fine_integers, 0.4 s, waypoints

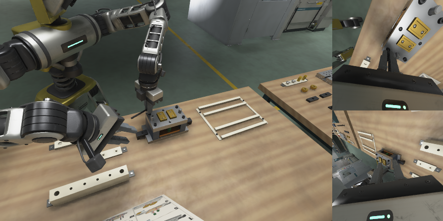R 499 -212 238, 30 64 -71, -29 -64 -71, 28. L 439 1 127, 1 1 -100, 93 -36 0, 5. Base. Camera 696 -438 627, -27 66 -70, 89 45 8
49912,-21187,23786,-23133,5085,-2190,2765,43867,134,12686,-25834,-17778,-206,537,0,0,0

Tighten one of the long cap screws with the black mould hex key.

49936,-21196,23740,-23128,5093,-2183,2766,44023,-5,13534,-25223,-18579,-164,0,5,0,3
